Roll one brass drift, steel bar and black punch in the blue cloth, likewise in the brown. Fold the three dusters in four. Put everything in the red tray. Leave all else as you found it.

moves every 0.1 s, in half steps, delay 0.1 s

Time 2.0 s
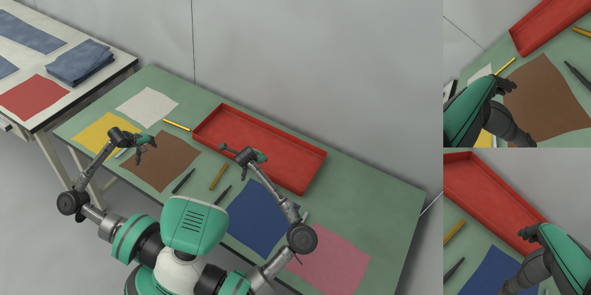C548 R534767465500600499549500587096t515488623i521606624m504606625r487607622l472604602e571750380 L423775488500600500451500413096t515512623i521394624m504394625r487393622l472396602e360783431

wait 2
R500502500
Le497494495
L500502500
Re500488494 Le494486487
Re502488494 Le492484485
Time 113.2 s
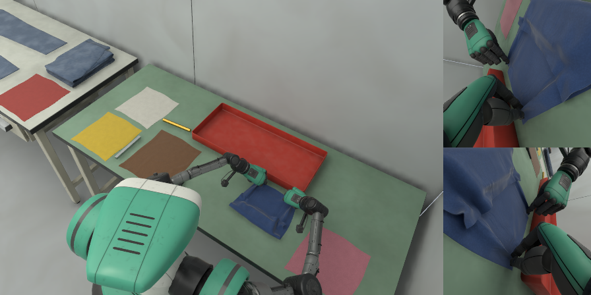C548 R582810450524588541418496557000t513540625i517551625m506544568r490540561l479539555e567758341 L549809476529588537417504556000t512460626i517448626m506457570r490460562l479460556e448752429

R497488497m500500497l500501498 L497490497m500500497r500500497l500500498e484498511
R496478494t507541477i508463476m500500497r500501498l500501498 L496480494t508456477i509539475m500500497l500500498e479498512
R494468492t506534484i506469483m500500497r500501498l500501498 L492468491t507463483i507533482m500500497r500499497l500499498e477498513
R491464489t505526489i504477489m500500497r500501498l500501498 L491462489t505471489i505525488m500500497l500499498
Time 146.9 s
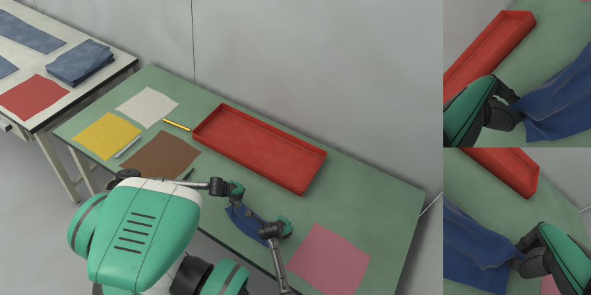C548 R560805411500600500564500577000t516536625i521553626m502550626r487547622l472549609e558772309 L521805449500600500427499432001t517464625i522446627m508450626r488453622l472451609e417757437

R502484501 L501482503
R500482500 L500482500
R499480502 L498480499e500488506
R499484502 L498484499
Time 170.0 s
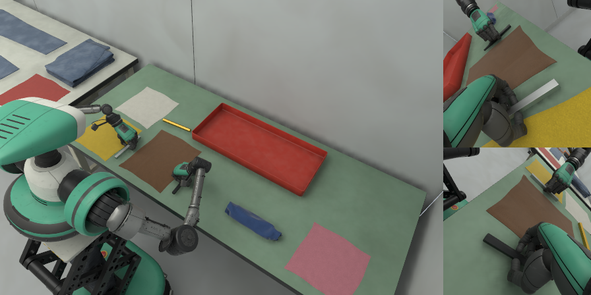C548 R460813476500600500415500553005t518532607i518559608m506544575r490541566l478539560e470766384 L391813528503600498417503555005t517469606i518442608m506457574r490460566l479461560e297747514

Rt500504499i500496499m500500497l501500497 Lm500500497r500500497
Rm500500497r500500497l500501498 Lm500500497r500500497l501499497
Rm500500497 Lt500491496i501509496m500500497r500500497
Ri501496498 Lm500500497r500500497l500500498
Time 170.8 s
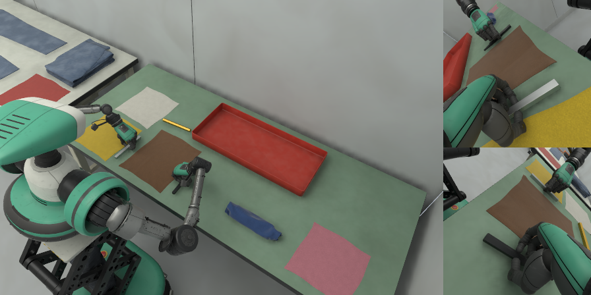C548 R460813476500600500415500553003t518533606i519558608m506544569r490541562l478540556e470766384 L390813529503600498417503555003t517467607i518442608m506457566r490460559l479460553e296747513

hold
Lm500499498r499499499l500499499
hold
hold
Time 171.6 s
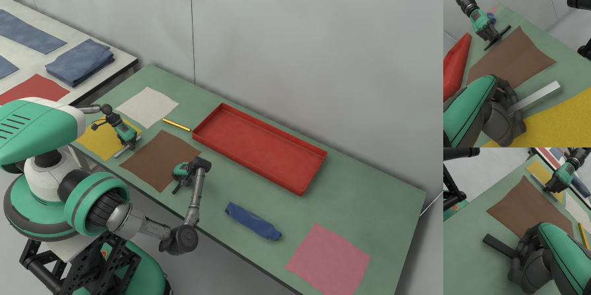C548 R460813476500600499415500552003t518533607i519558608m506544569r490541562l478540556e470766384 L390813528503600498417503555003t517467606i520442608m506455563r490458556l478458551e296747514

R500480500t501506497i501494497m500500499r499501499 L500480500
R500482500 L500480500
R500484500t501507496i502493496m500500498r500501498l500500498 L500482500
R498486499 L501484498
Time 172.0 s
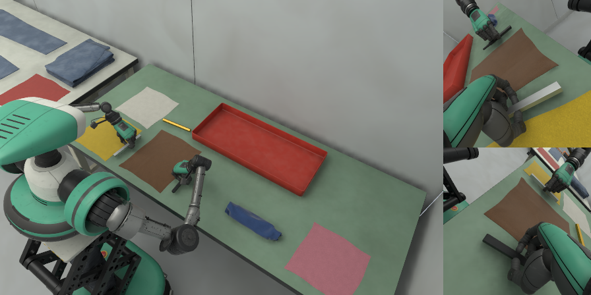C548 R460809476500600500415500553003t518533607i518558608m506544568r490541561l479540555e471765384 L390809529503600498417503555003t517467606i520442608m506455563r490458556l478458551e296746514

Rt500509496i501491496m500501498r500501498l500501498
hold
Rt500510495i501490495m500501498r500501498l500501499
hold
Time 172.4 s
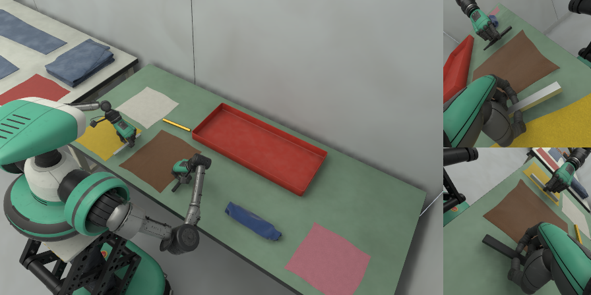C548 R460808476500600500415500552003t518533607i518558609m506544566r490542559l478541553e471765384 L391808528503600498416503555003t517467606i520442608m506455563r490458556l478458551e296745514

Ri502490494m500500498r500501498l500500499
L501496498
L503492497500496500500t502492496r500499500
L506490496500492500500
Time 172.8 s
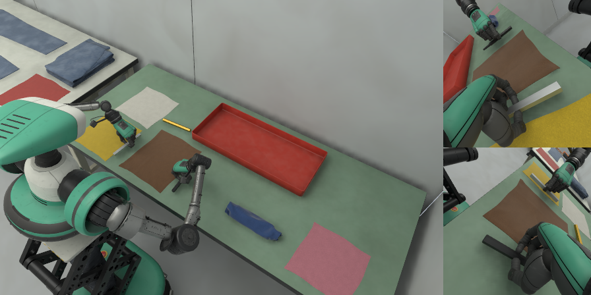C548 R460808476500600500415500553003t518533607i518558609m506545564r490543557l478541552e471765384 L391808528503600498416503555003t517467606i520442608m506455563r490458556l478458551e296745514

L506488494500490500500
L510488491500488500500
L515486488500484500500
L520490486500478500500
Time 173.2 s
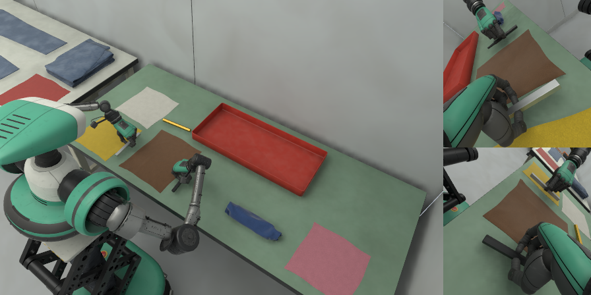C548 R460808476500600500415500553003t518533607i518558609m506545564r490543556l478541552e471765384 L393806527503600498412503548003t518467607i520442608m506455563r490457556l478458551e295744514

L523492482500470500500
L525494481500466500500
L528494480500466500500
L531494477499466502500
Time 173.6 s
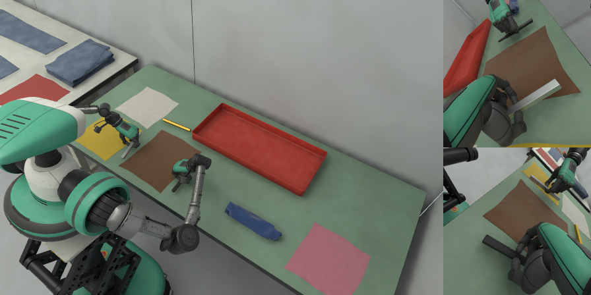C548 R460808476500600500415500553003t518533607i518558609m506545564r490543556l478541552e471765384 L397804524503600499404503529003t518467607i520442608m506455563r490457556l478458551e294744513

L534494475499466502500
L536494476500466500500e515502505
L534496475500464500500
L534494475500464500500
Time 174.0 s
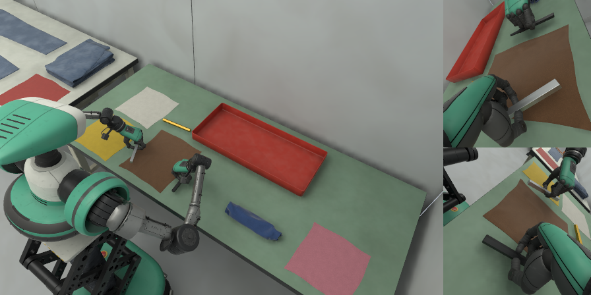C548 R460808476500600500415500553003t518533607i518558609m506545564r490543556l478541552e471765384 L404804519503600500400503506003t518467607i520442608m506455563r490457556l478458551e296745514

R501498498 L532496473499466502500
L533496477500466500500
L532496479500464500500
L528498480500464500500
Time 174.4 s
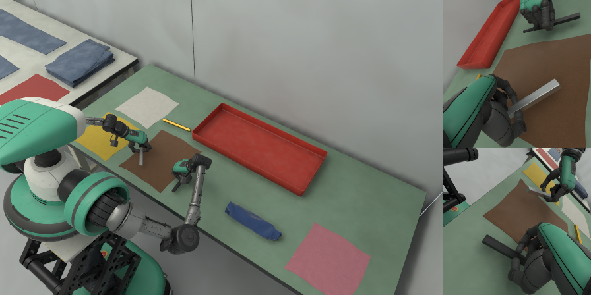C548 R460808476500600500415500553003t518533607i518558609m506545564r490543556l478541552e471764384 L411804514502600500402502481003t518467607i520442608m506455563r490457556l478458551e301749514

L526498479499466502500
L525500481499466502500
L525502481500466500500
L525504481500464500500
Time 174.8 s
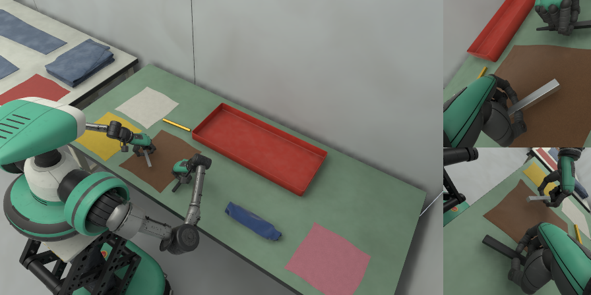C548 R460808476500600500415500553003t518533607i518558609m506545564r490543556l478541552e471764384 L417804510501600500409501458003t518467607i520442608m506455563r490457556l478458551e308755513

L525504483500466500500
L523506482499466502500
L522506484499466502500e548522489
L520506484499468502500e548520489
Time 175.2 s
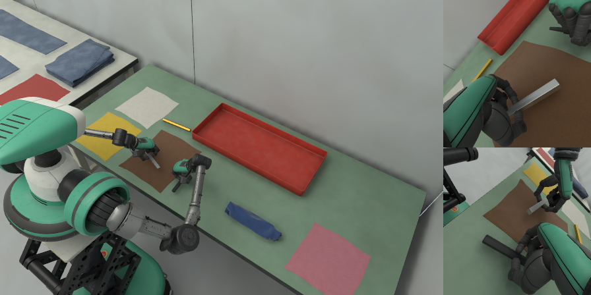C548 R460808476500600500415500553003t518533607i518558609m506545564r490543556l478541552e471764384 L422805507501600500422501437003t518467607i520442608m506455563r490457556l478458551e317761511

L520506486500470500500e544518488
L517508487500474500500
L514506490500478500500
L509504492499484502500
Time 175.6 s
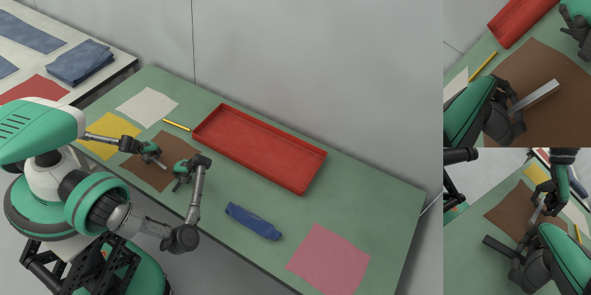C548 R460808476500600500415500553003t518533607i518558609m506545564r490543556l478541552e471764384 L426807504501600500436501423003t518467607i520442608m506455563r490457556l478458551e326765508

L506502494500490500500
L503500497500494500500
hold
hold
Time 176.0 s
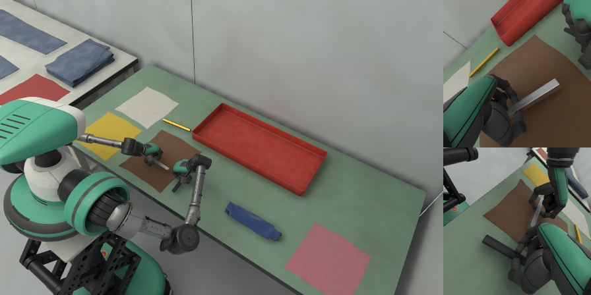C548 R460808476500600500415500553003t518533607i518558609m506545564r490543556l478541552e471764384 L427808503500600500442500418003t518467607i520442608m506455563r490457556l478458551e329767507

hold
L498502499
L497506501
L497510501
L497510501
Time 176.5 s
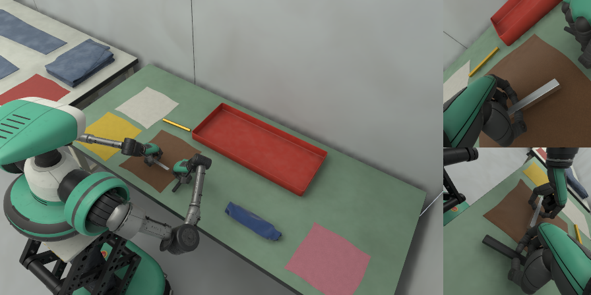C548 R460808476500600500415500553003t518533607i518558609m506545564r490543556l478541552e471764384 L427809503500600500442500418003t518467607i520442608m506455563r490457556l478458551e329767506

L497510501
L497510501
L497510501
L497508501
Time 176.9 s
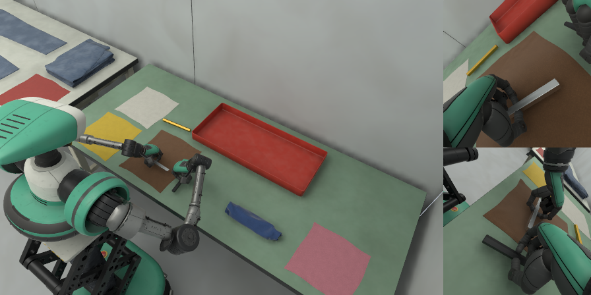C548 R460808476500600500415500553003t518533607i518558609m506545564r490543556l478541552e471764384 L426811504500600500442500419003t518467607i520442608m506455563r490457556l478458551e328767506

hold
hold
L499500497t501493496i500507496
Lt500498499i500502499
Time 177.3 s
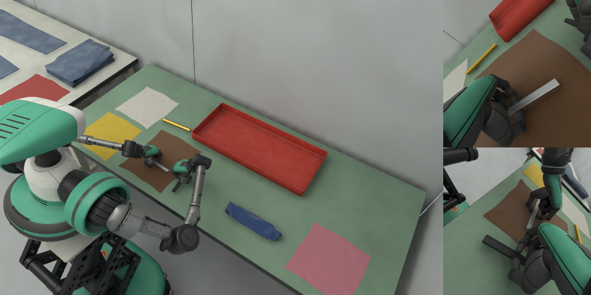C548 R460808476500600500415500553003t518533607i518558609m506545564r490543556l478541552e471764384 L426813504500600500442500419003t518467607i520442608m506455563r490457556l478458551e328768506

Rt502510495i502489493m500500499l500501499 Lt500501500i501500500
Lt500502500i500499500
Lt500502500i500498500
Lt500503500i500497500
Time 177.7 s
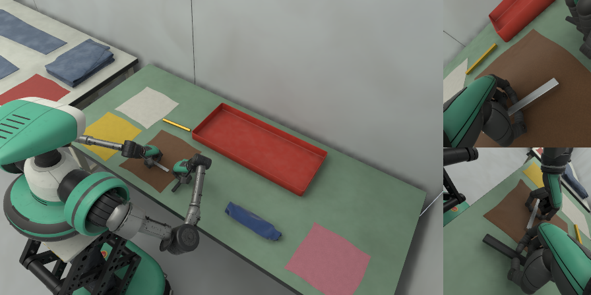C548 R460808476500600500415500553003t519533607i518558609m506545563r490543556l478542551e471764384 L426813504500600500442500419005t518468607i520441608m506455563r490457556l478458551e328768506

Lt500505500i500493499m500501502r500501501l500501501
Lt499506500i499492500m500501505r500502504l500500503
Lt499503500i498494500m500502507r500501503l500501503
Lm500501507r500501507l501503504
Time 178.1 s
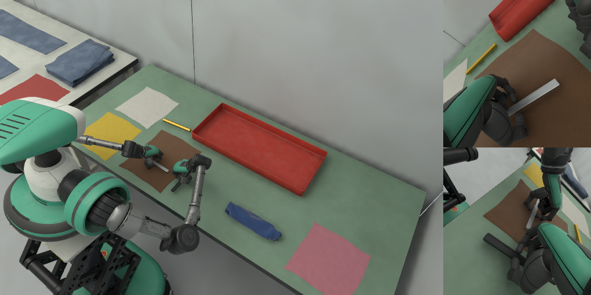C548 R460808476500600500415500553003t519533607i518557608m506545563r490543556l478542551e471764384 L426813504500600500442500419014t518474607i519434608m506456565r490458558l478459552e328768506

Lm500500506r500501505l501502504
Lr500501505l501501503
Lr500500502
Ll500500502
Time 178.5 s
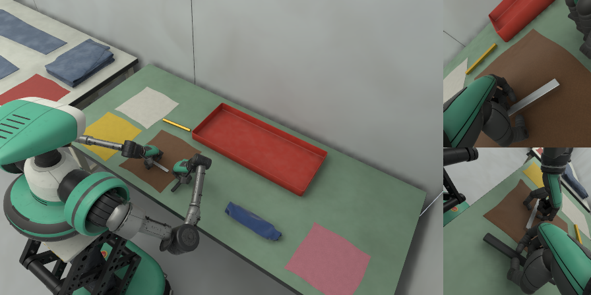C548 R460808476500600500415500553003t519533607i518557608m506545563r490543556l478542551e471764384 L426813504500600500442500419016t517474607i517432608m506457574r490460565l479461558e328768506

Lr500500501
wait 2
L500496500
R498496499 L500492500
R498494499 L500486500
R498494499 L497484501
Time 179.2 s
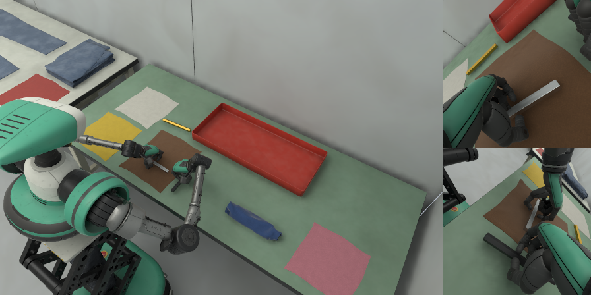C548 R460807476500600500415500552003t519533607i518557608m506545563r490543556l478542551e471764384 L426812504500600500442500419016t517474607i517432608m506456574r490460566l478461559e328768506

R498492499 L497482501
R497492501 L497480501
R497490501 L497478501
R497492501500502500500 L498478506
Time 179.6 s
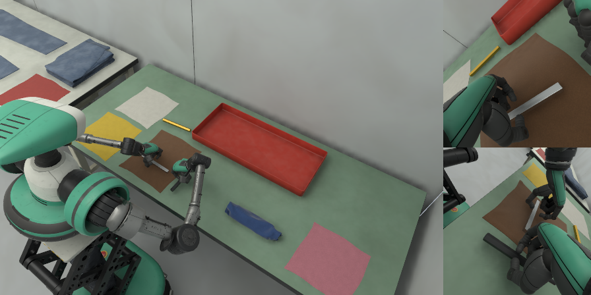C548 R460806476500600500415500553003t519533607i518557608m506545563r490543556l478542551e471764384 L426808504500600500442500419016t517474607i517432608m506456574r490460566l478461559e328767506

R497492501500510500500 L500478519
R495492503498516499500 L503478535503498499500
R494490504499520497500 L505480559503496499500e499478516
R492492506499520497500 L508482577503496499500e498474518
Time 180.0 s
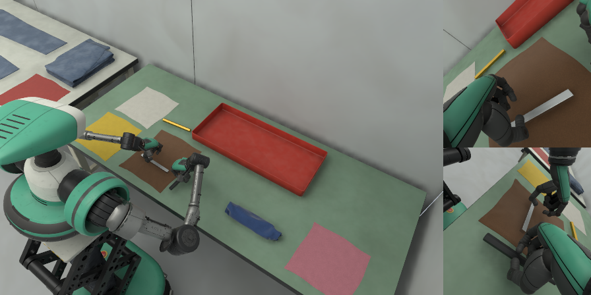C548 R459805476500600499419501559003t519533607i518557608m506545563r490543556l478542551e471764383 L426804509501600501443501418016t517474607i517432608m506456574r490460566l478461559e328765508

R490492509499520497500 L514482591503496499500e502474520
R489494509499520497500t499511494i502490494 L514486596
R488494511499520497500 L517488592501496498500
R488494511498522499500 L520490585503496497500
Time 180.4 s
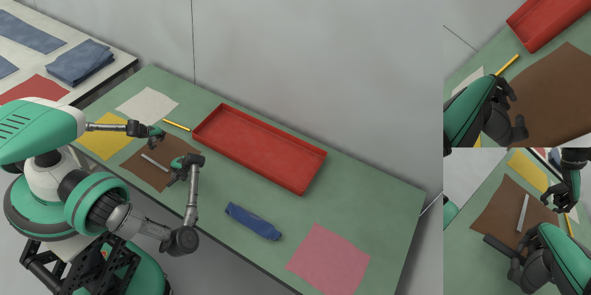C548 R457804478502600498428503570003t518533607i518558608m506545563r490543556l478542551e471764382 L429801528501600502445502417016t517474607i517432608m506456574r490460566l478461559e329760511

R487494513498524499500 L521494568503496497500
R487494514496528499500 L521496556
R482494517494532498500 L523498546500498500500
R478494522492534497500 L523500546500496500500
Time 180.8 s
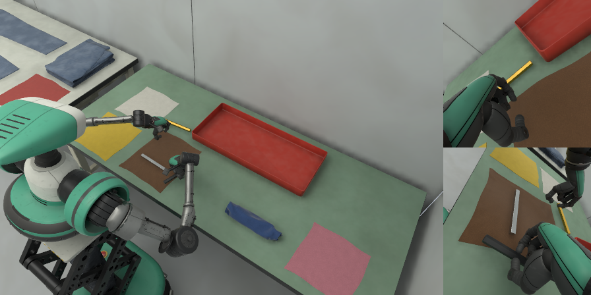C548 R455803481502600495442506581003t518533607i518558608m506545563r490543556l478542551e470765382 L433800541502600503447503415016t517474607i517432608m506456574r490460566l478461559e332758513

R475496525492534497500 L521500543
R473496529492534497500 L520502541
R471496530492536497500 L520500541503498499500
R470496532492536497500 L521502539503496499500e527484501
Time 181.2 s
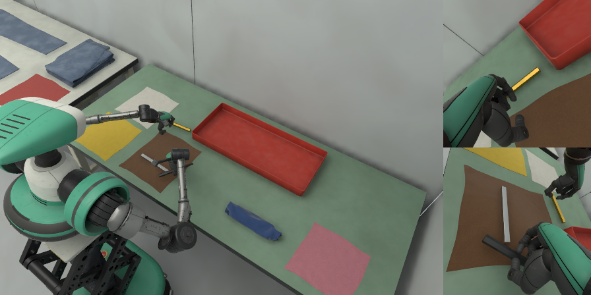C548 R450802486502599488464511592003t518533607i518558608m506545563r490543556l478542551e469768387 L437800550502600502448503415016t517474607i517432608m506456574r490460566l478461559e338756513

R468496531492534499500 L519502538
R468496533492534499500 L518502535500498500500
R468496533491534497500 L514504532500498500500
R469496534491536497500 L516502529501496498500
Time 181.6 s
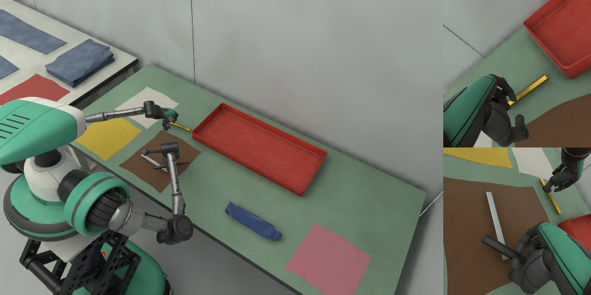C548 R443802492499598482487517598003t518533607i518558608m506545563r490543556l478542551e465771396 L441801558501600503450503414016t517474607i517432608m506456574r490460566l478461559e344753512

R470498532492536497500 L514504526
R471498530492534497500 L513502523
R473498529492534497500 L510504520500498500500
R475498525492534499500 L507504517
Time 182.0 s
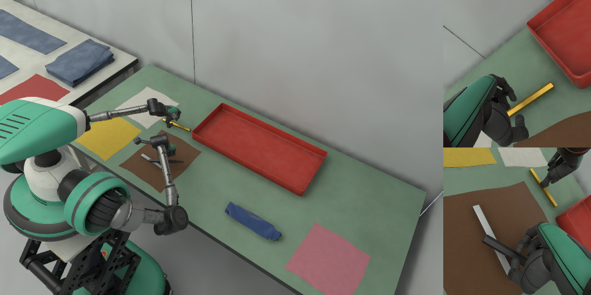C548 R437802499496597477512524596003t518533607i518558608m506545563r490543556l478542551e460773407 L444802563502600503451503413016t517474607i517432608m506456574r490460566l478461559e350751511

R478500522494530500500 L508504515500498500500
R480500521496526501500 L508504513
R482502521496524501500 L507506511
R483504520495524503500 L505506510502498501500
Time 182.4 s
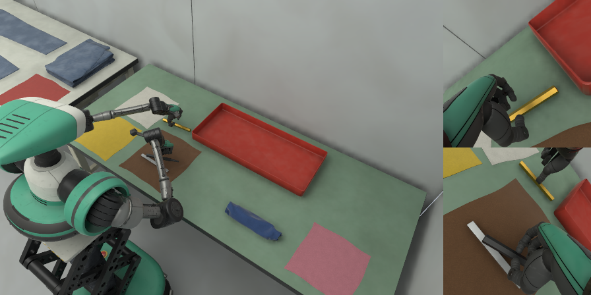C548 R433802503491596473531528591003t518533607i518558608m506545563r490543556l478542551e454774415 L446803566502600502452503412016t517474607i517432608m506456574r490460566l478461559e354750510

R483506518495524503500 L505506510
R484506516495522503500 L504506508
R485504512497520501500e489496521 L502508507
R488504511497516501500e496492518 L501506504
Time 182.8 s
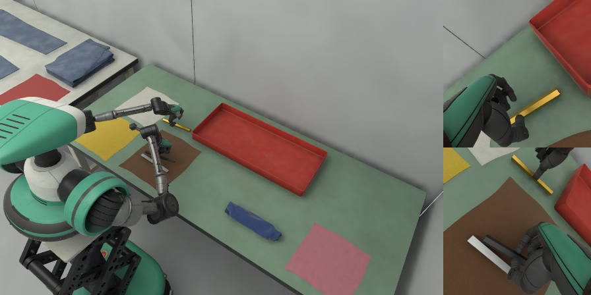C548 R429803507485595472545532583003t518533607i518558608m506545563r490543556l478542551e450774421 L446804568501600503453503412016t517474607i517432608m506456574r490460566l478461559e356749509

R490504509497514501500e501490515 L502504501
R493502508497512501500e502490513 L502502501
R494502504497510501500e505490510 L500504500
R497500503499508502500 L500502500
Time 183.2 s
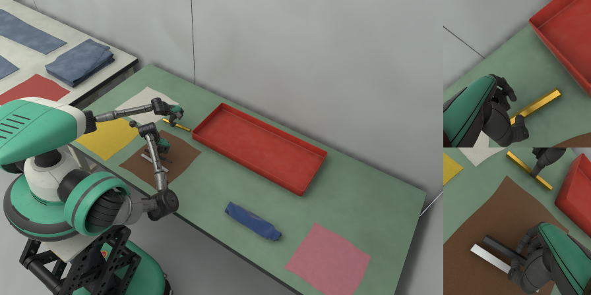C548 R427805509481594472553534578003t518533607i518558608m506545563r490543556l478542551e449772424 L447806569501600503453503412016t517474607i517432608m506456574r490460566l478461559e357749508

R497500501500504500500
hold
hold
hold
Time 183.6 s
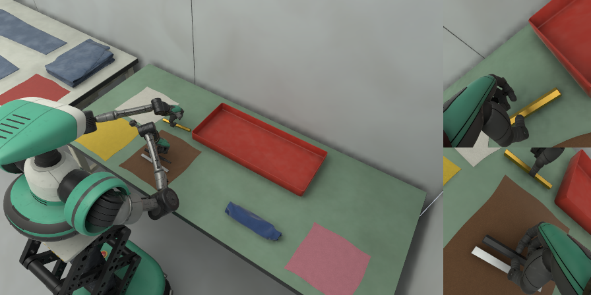C548 R427805509480594472555534576003t518533607i518558608m506545563r490543556l478542551e450771425 L447806569501600503453504412016t517474607i517432608m506456574r490460566l478461559e358749508

hold
Re510492501 L498502499
R496500499 L497504501498500499500
R495502496e513490500 L495508503
R493506496500502500500e513492498 L495510503
R496506494 L496514501499500502500
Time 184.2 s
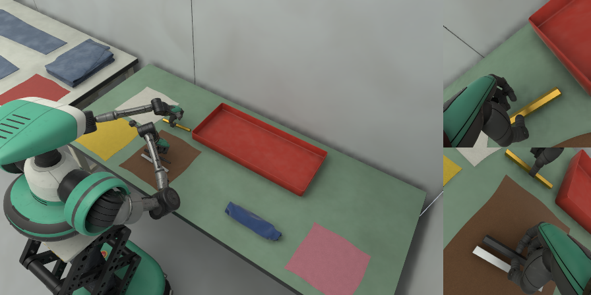C548 R426805509480594472555534576003t518533607i518558608m506545563r490543556l478542551e451770425 L446807569502600502453503412016t517474607i517432608m506456574r490460566l478461559e358749508

R496506494 L498514499
R497506497 L500512500
R499506497 L498512499
R498508499 L500514500
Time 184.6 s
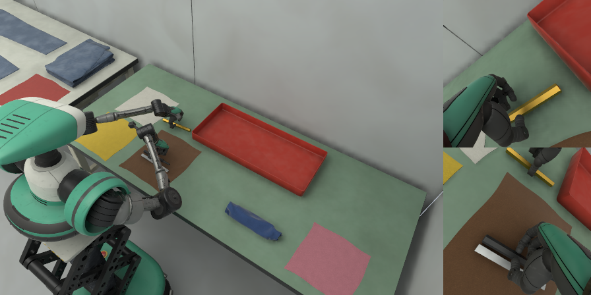C548 R425807508480594472555534576003t518533607i518558608m506545563r490543556l478542551e452770424 L446810569501600502453502412016t517474607i517432608m506456574r490460566l478461559e358750508

R498508499500502500500 L501514498
R498506499 L501510498
R501504498 L500508500
hold
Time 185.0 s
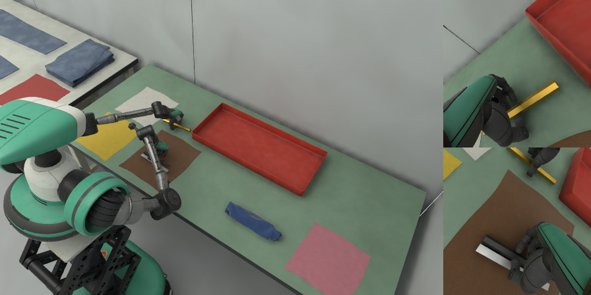C548 R425809508480594472556534575003t518533607i518558608m506545563r490543556l478542551e452771424 L446813569501600502453502412016t517474607i517432608m506456574r490460566l478461559e359751507

L500500500
hold
hold
R498498499 Lt500497500i500503500
R498500499 Lt500495500i500505500
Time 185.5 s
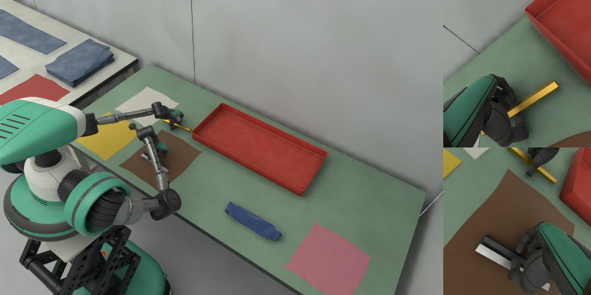C548 R425809508480594472556534575003t518533607i518558608m506545563r490543556l478542551e452771423 L446813569501600502453502412016t517474607i517432608m506456574r490460566l478461559e359751506

Li500505500
R499500497 Lt500501500i501505500
Li501505500
Li501505500
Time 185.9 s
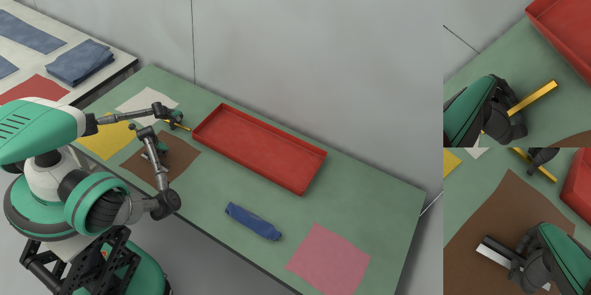C548 R425809508480594472556534575003t518533607i518558608m506545563r490543556l478542551e452771423 L446813569501600502453502412009t517471607i518437608m506456574r490460566l478461559e359751506

Lt500500499i500501499
Lt500497498i500502498r500500499
Lt501493498i501505497m500500497r500500497l501499498
Lt501491497i502508496
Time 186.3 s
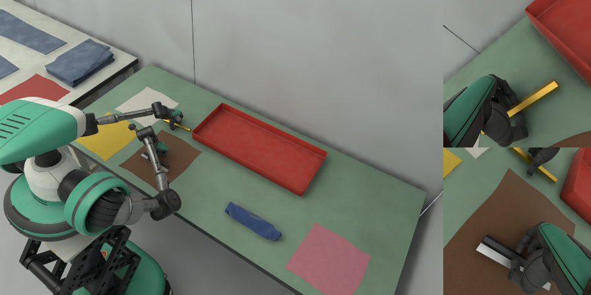C548 R425810507480594472556534575003t518533607i518558608m506545563r490543556l478542551e452771423 L446813569501600502453502412009t517472606i518440608m506456574r490460566l478461559e359751506

Li501508496m500500497r500500497l501499497
L499498497t500491497i501510496m500500497r500500497
Lm500500497r500500497l500500498
Lm500500497r500500497l500500498
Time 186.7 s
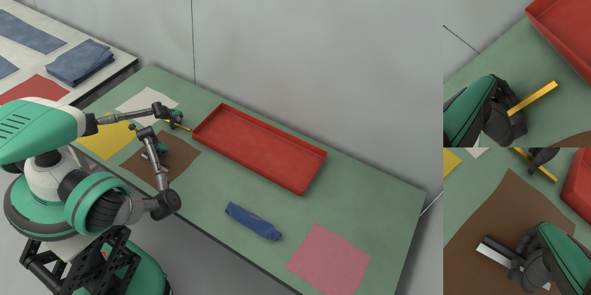C548 R425810507480594472556534575003t518533607i518558608m506545563r490543556l478542551e452771423 L446813569501600502453502412005t518469606i518441608m506456570r490460562l479460556e359751506

Lt501493496m500500497r500500497l500500498
L500500500
Rt500506497i501495498 Lm500500497r500499498l500499498
Rt500499500i500499500
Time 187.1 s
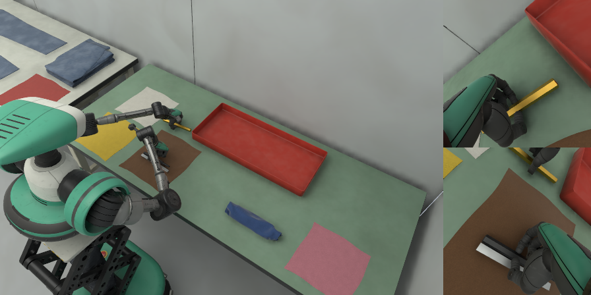C548 R425810507480594472556534575003t518533607i518558608m506545563r490543556l478542551e452771423 L446813569501600502453502412005t518468606i518440608m506456566r490460559l479460554e359751507

Ri500501500
Rt500498500i500502499 Lm500499498r499499499l500499499
Rt500498500i500502499
Rt500495500i499507499m500499504r500499502l500499501
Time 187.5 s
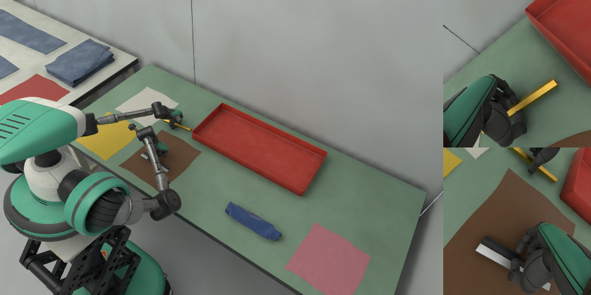C548 R425809507480594472556534575005t518532607i518559609m506545563r490543556l478542551e452771423 L446813569501600502453502412005t518468606i518440608m506456563r490459557l478459552e359751507

Rt499494500i499508500m500499506r500498506l501498505 Lr500499499l500500499
Rt499497500i499506500m500500507r500499503l501497505
Rt500499500m500500506r500497504l500499504
Rt500500499m500500505r500498504l500500503
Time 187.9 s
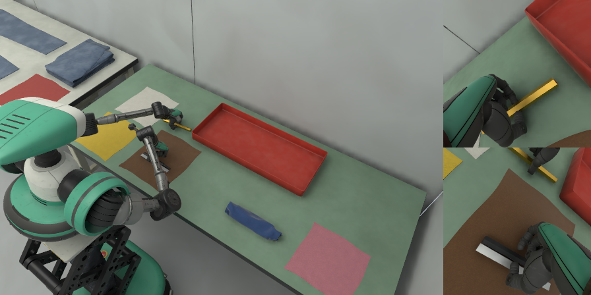C548 R425809507480594472556534575014t517526607i517567608m506544569r490542561l478540555e452771423 L446813569501600502453502412005t518468606i518440608m506455562r490458556l478458551e359751507

Rt500500499
R500500500m500500502
Rr500500502l500500501
hold
Rr500501501
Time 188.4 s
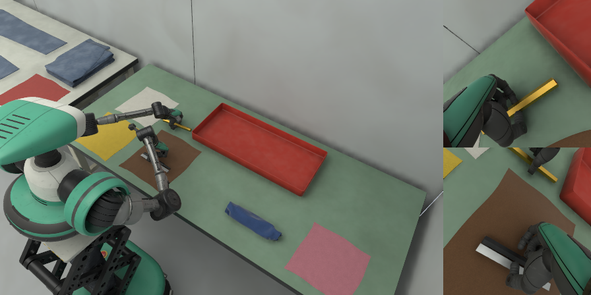C548 R425809507480594472556534575014t517526606i517568608m506544574r490540565l478540558e452771423 L446813569501600502453502412005t518468606i518440608m506455562r490458556l478458551e359751507

Rl501499501
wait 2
R500496500 L500498500
R500492500 L500496500
R498484499 L500494500
R499480497 L500492500
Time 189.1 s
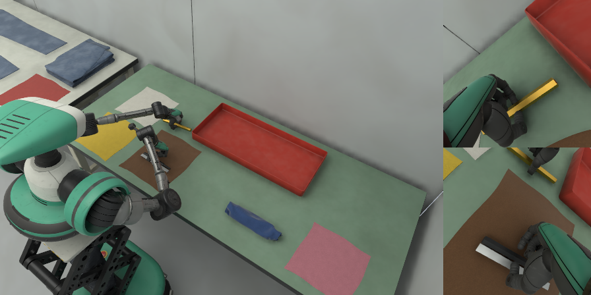C548 R425809507480594472556534575014t517526606i517568608m506544574r490540566l479539559e452771423 L446813569501600502453502412005t518468606i518440608m506455562r490458556l478458551e359751507

R501476498500498500500 L498490499t499494497i502511493r500499499
R503476497500496500500 L498490499
R504474493504486499500 L500488500
R508476488507476498500 L501488498
